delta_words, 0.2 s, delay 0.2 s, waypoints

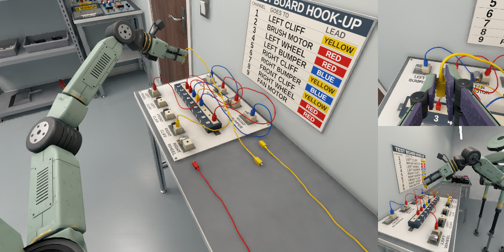R -47 366 822, 71 51 48, 56 -1 -83, 12. Base. Camera 593, -3 66 75, 100 4 0

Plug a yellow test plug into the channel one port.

R left 25 down 24 away 35 tipaway 6 ccw 4 tipright 8 close 12 B500500500
